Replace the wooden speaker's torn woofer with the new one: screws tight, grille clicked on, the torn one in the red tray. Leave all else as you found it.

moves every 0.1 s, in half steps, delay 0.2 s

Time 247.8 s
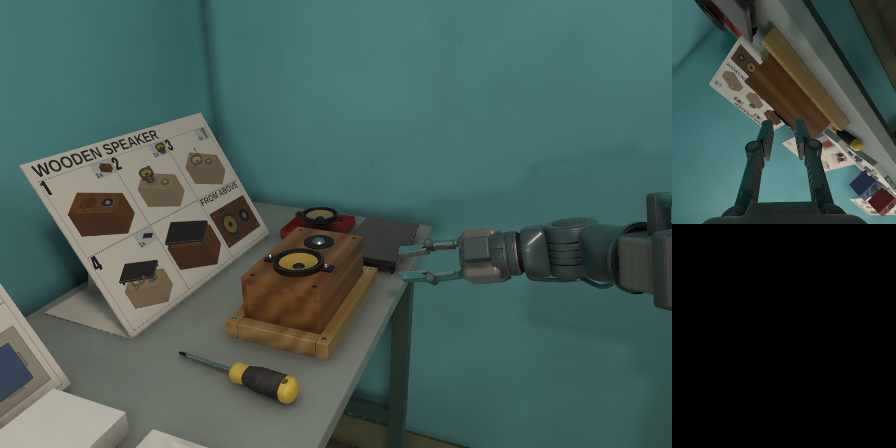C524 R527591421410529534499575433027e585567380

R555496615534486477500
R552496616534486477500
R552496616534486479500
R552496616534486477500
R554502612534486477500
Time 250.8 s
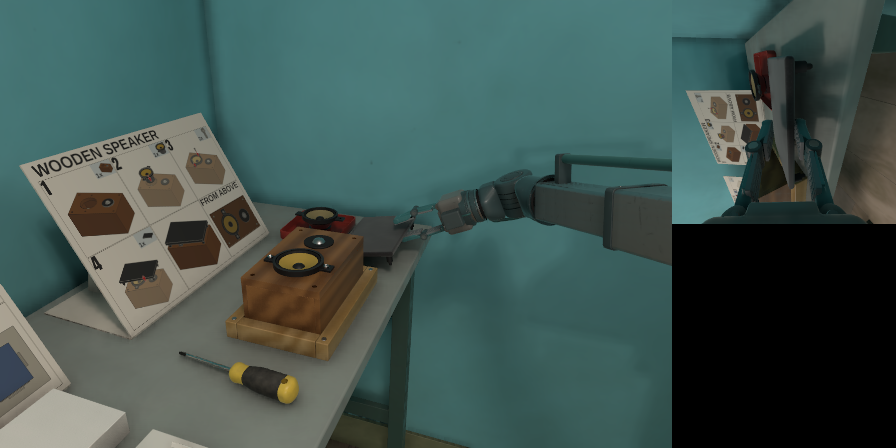C524 R531603482416543532540590485027e584573439

R495492503
hold
R500500500500500500473
hold
hold
hold
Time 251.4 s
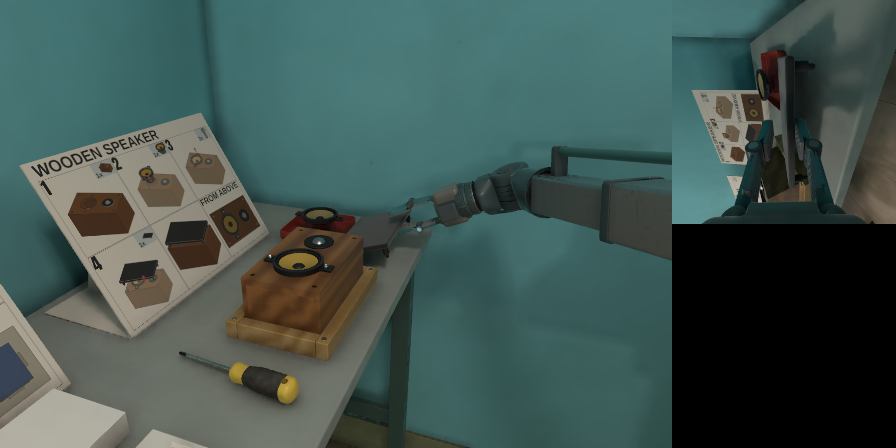C524 R529600482415542533539591485027e582570440

hold
hold
hold
hold
hold
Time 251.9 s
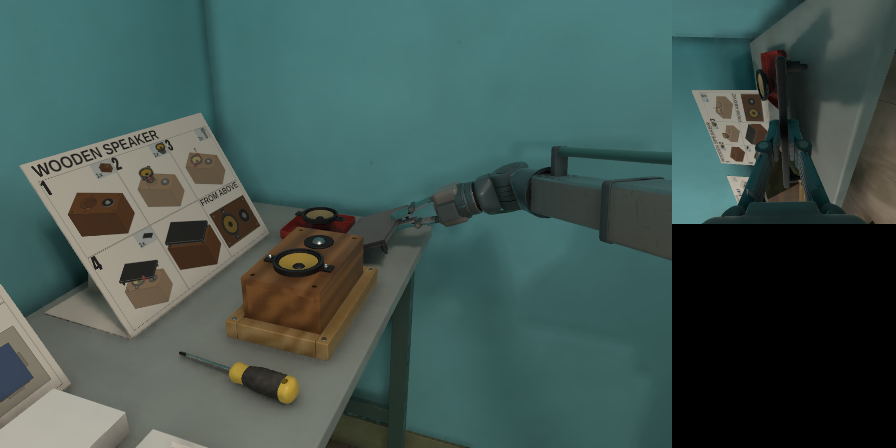C524 R529600482415542533539591485009e582570440

hold
R500480500
R500456500
R500418500503500505500
R499390498505500512500
R491380481505500516500
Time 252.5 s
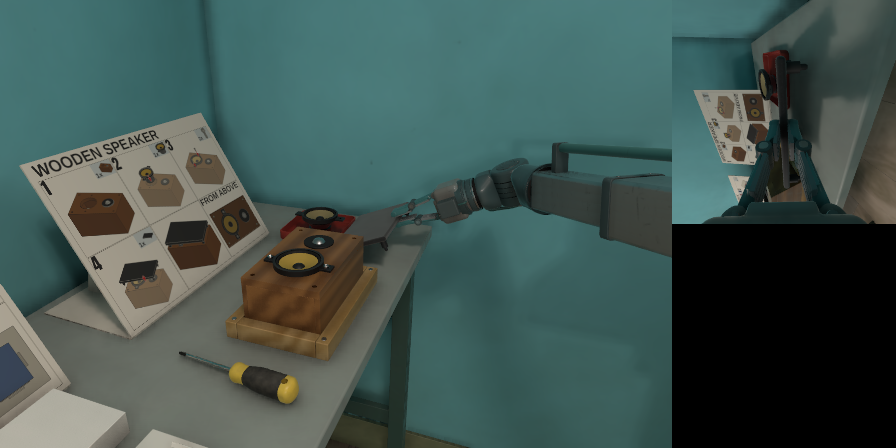C524 R529597482415542533539591485009e582568440

R479386458507500519500
R463412428508500521500
R451442406509500524500
R444468389509500524500
R440484381508500521500
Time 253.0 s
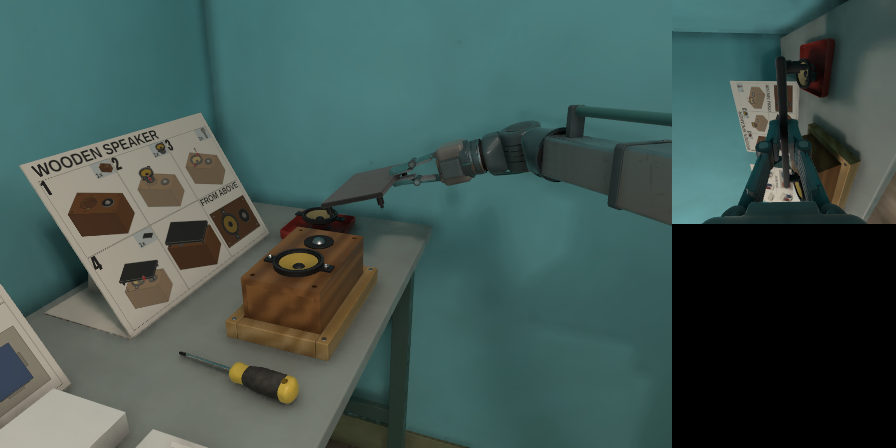C524 R526573476411531534529595489009e582552432

R440494381507500519500
R440498381505500518500
R440500381505498516500
R442502382505498516500
R446512389507498517500
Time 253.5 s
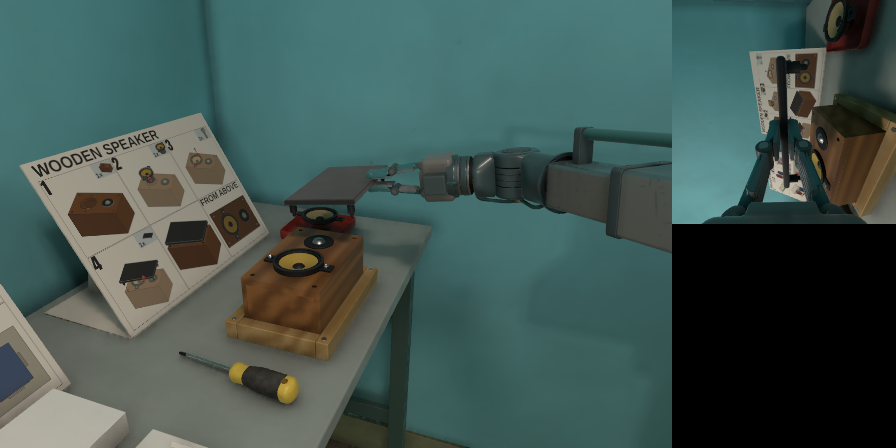C524 R513569451408515536514599495009e573556407

R452526404506500514500
R467536436503500509500
R484536470
R496530493
R500522500
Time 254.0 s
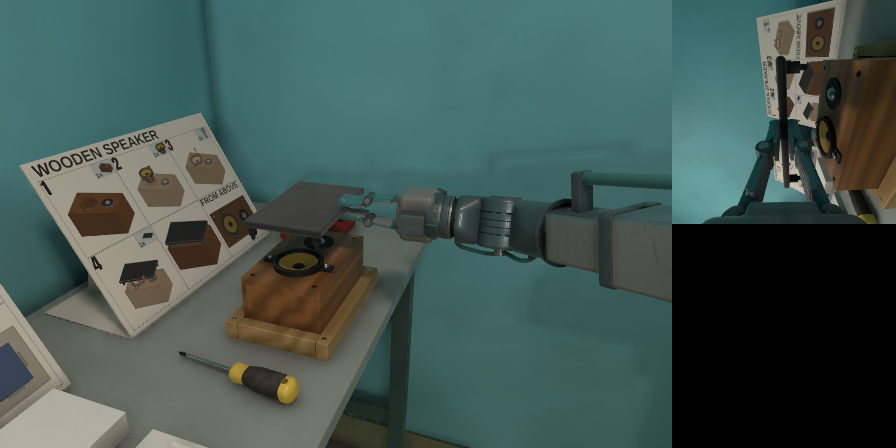C524 R501572428407503536503600499009e565565385

hold
R500506500
hold
hold
hold
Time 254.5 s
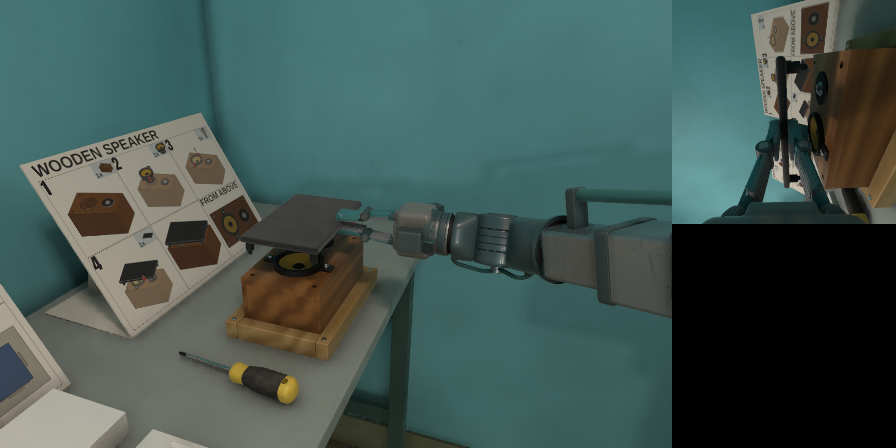C524 R501577427407502536502600499009e564569385

R500516500
R499532502
R499542502
R499540502
R500534500
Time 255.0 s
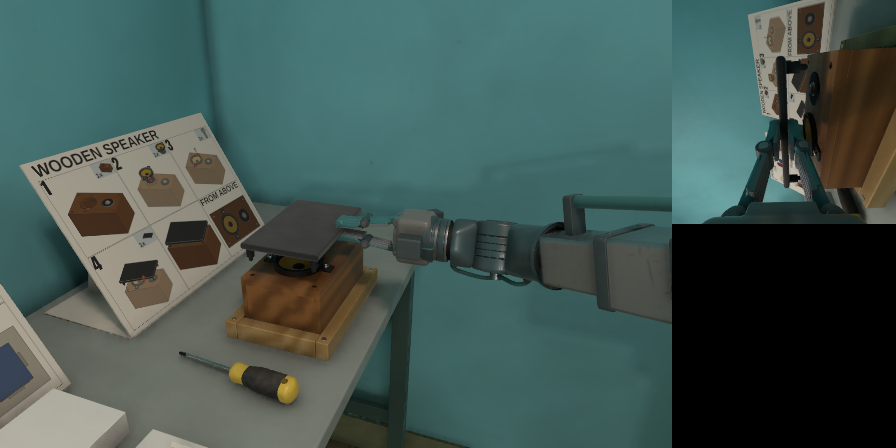C524 R501581427407502536502600499009e564571385

R500526500
R500516500
R500510500
hold
hold
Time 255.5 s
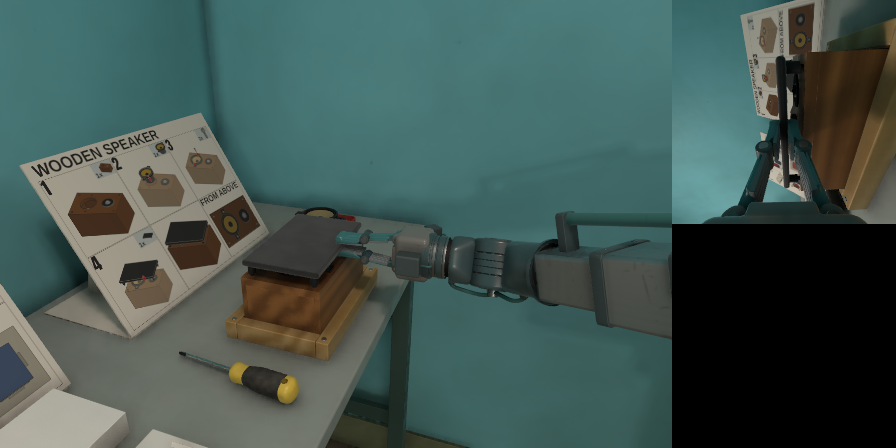C524 R501587427407502536502600499009e564577385

hold
R500500500500500500510
R500498500500500500506
hold
hold
R505500497
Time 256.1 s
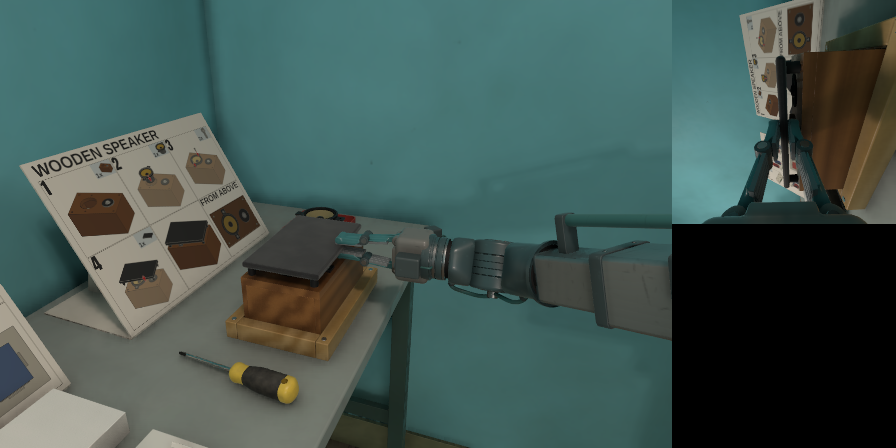C524 R501587427407502536502600499015e564577386

R517500493
R531500488
R541498483
R536484486498500493500
R517460491493500481500
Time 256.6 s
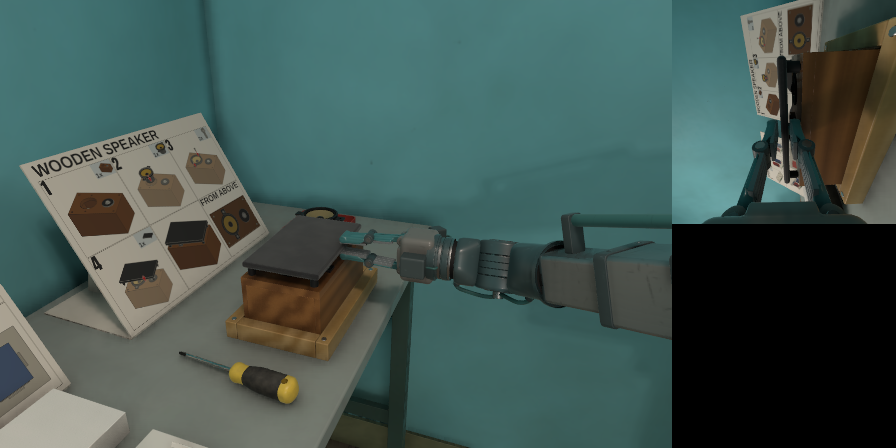C524 R503587426407502536502600499015e566577384

R492450500487498467485
R467454505482498455500
R449466510480500448500
R438476510480500444500
R431486513480502444500
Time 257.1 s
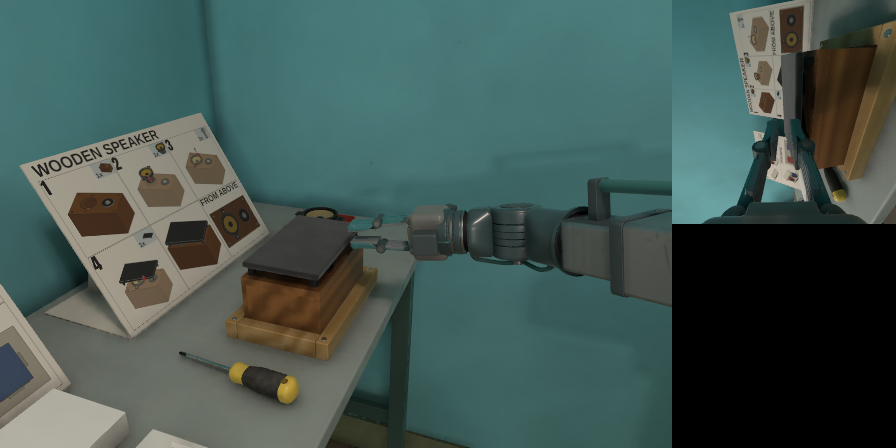C524 R506581424408517534515599494015e567562383

R428498516480502444500
R432514519482502451500
R442528520485502460500
R460536515491502474500
R479530508496500486500
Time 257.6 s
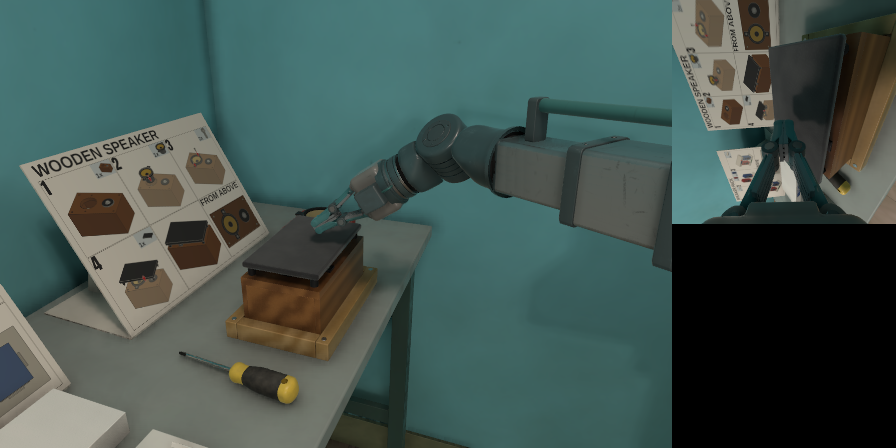C524 R490577427426561528557579479000e546541390

R493520502
hold
hold
R498514501
R496520501
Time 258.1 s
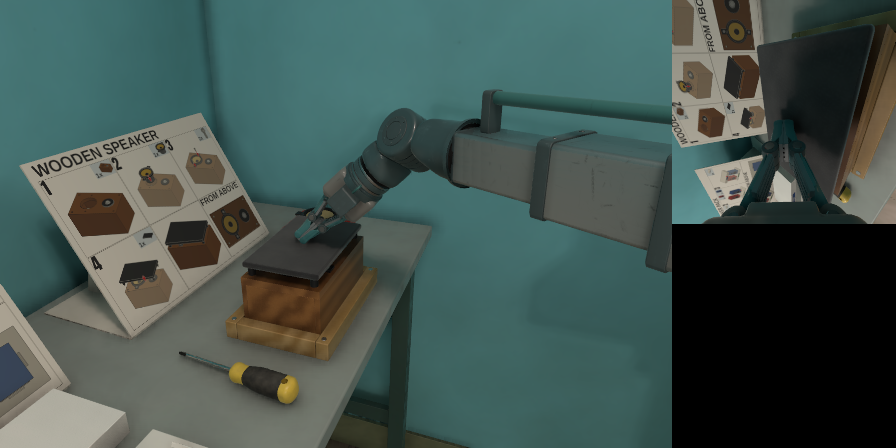C524 R485582429434570525566571475000e537541394

R493526502
R493532504
R491532503
R493530504
R495518503
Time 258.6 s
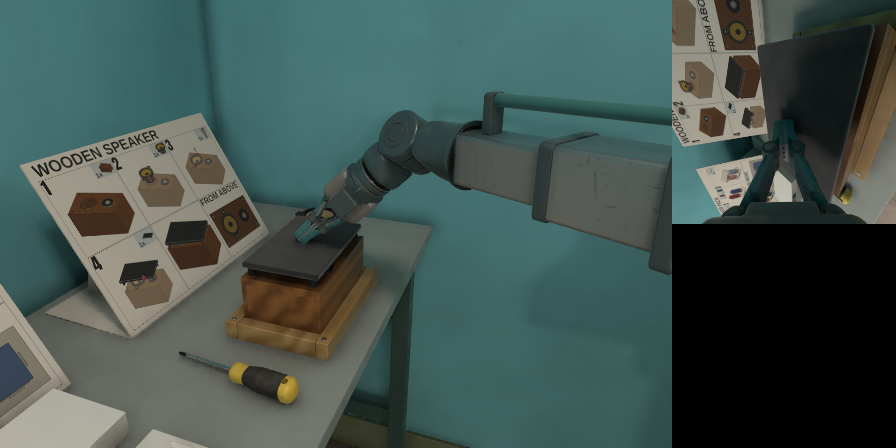C524 R485582429433569526565572475000e537542394

R498508501
R498506501
hold
hold
R502480499
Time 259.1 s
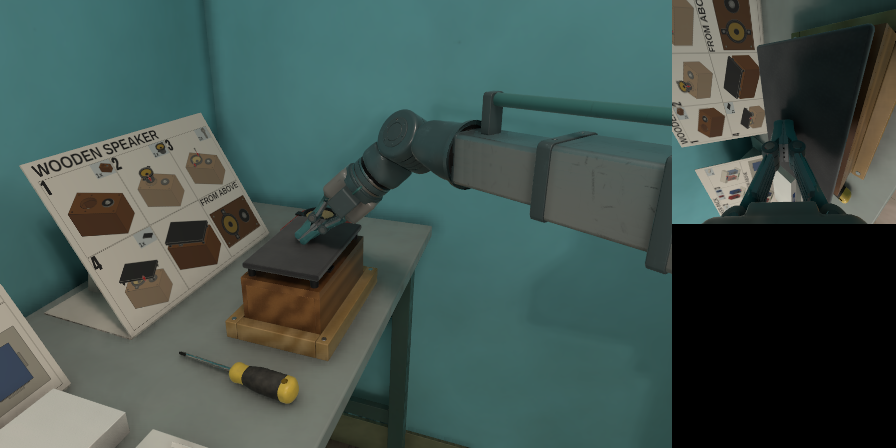C524 R485582429433570525566571475000e537541394

R509452497500500500540
R526430491500500500540
R540428485500500500540
R552436480500500500540
R561444477500500500540
R568448475500500500540
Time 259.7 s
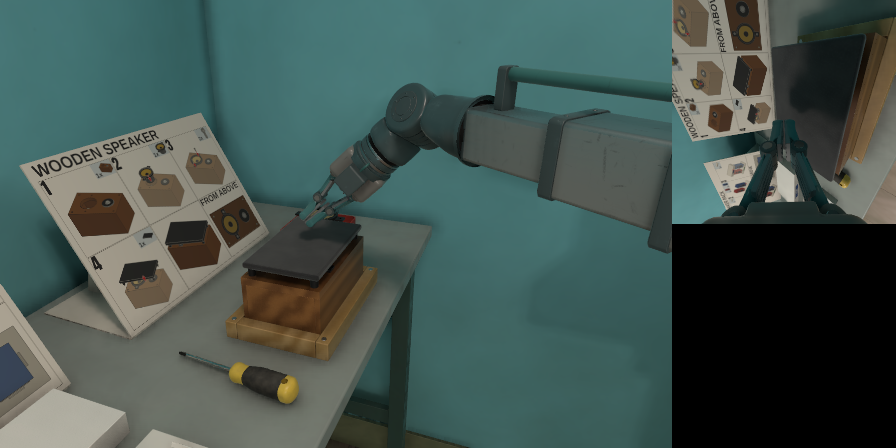C524 R488574428434570525566571475002e540533393

R564452476500500500540
R545468482500500500540
R521484492500500500536
hold
hold
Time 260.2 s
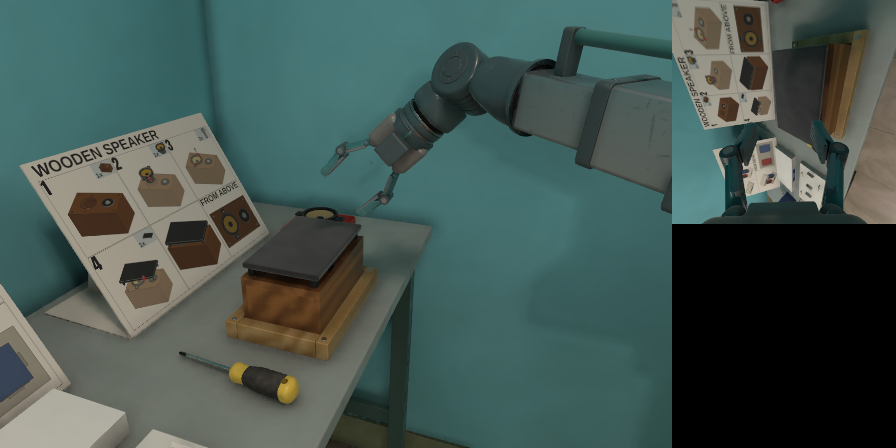C524 R502561423434571525566571475074e552523387

hold
hold
hold
hold
hold
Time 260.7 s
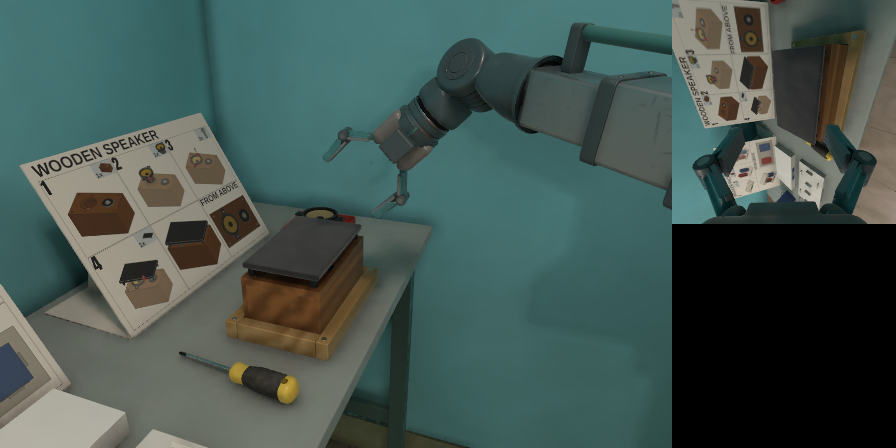C524 R503561422434571525566571475096e553523387

hold
hold
hold
hold
